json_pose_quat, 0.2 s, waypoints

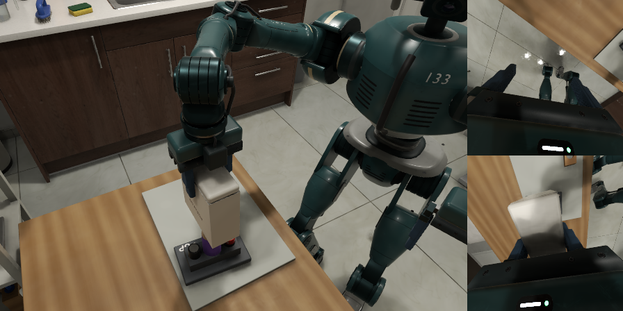R 567 -146 266, -1 -1 -100, -95 31 1, 58. L 425 231 250, 0 0 -100, 0 -100 0, 110. Base. Camera 834 153 705, -54 -49 -68, -67 74 1
{"right": {"position": [0.567, -0.146, 0.266], "rotation": [0.009, 0.586, -0.810, 0.002], "gripper": 0.058}, "left": {"position": [0.425, 0.231, 0.250], "rotation": [0.000, 1.000, 0.001, 0.000], "gripper": 0.110}, "base": [0.000, 0.000, 0.000]}

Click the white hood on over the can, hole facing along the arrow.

{"right": {"rotation": [0.009, 0.381, -0.925, 0.000], "gripper": 0.045}}
